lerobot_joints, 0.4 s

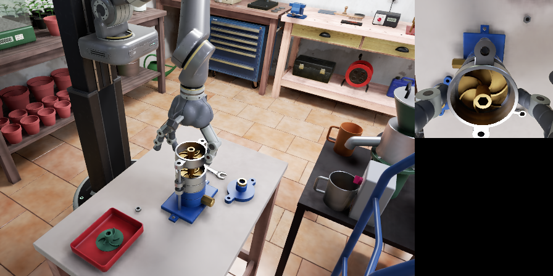R joints 2 59 -54 82 29 76 100, 589 -359 198, 0 0 -100, -100 9 0, 84, tips 0 -56 176, 30 94 176, 0 51 178, -30 97 176. Torso joints 880. Camera 889 -948 713, -32 75 -58, 90 42 5
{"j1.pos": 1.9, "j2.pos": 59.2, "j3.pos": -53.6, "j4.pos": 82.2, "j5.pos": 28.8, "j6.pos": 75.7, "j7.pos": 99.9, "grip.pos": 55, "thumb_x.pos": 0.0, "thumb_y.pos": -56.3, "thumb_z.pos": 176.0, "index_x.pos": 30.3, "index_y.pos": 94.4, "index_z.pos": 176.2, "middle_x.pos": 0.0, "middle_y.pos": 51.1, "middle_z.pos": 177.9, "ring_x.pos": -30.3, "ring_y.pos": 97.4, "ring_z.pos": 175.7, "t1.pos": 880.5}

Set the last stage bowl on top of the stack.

{"j1.pos": 2.2, "j2.pos": 60.7, "j3.pos": -52.6, "j4.pos": 82.7, "j5.pos": 30.9, "j6.pos": 73.4, "j7.pos": 99.9, "grip.pos": 45, "thumb_x.pos": 0.0, "thumb_y.pos": -22.1, "thumb_z.pos": 170.0, "index_x.pos": 30.3, "index_y.pos": 94.2, "index_z.pos": 176.2, "middle_x.pos": 0.0, "middle_y.pos": 0.3, "middle_z.pos": 163.0, "ring_x.pos": -30.3, "ring_y.pos": 97.0, "ring_z.pos": 175.9, "t1.pos": 880.7}
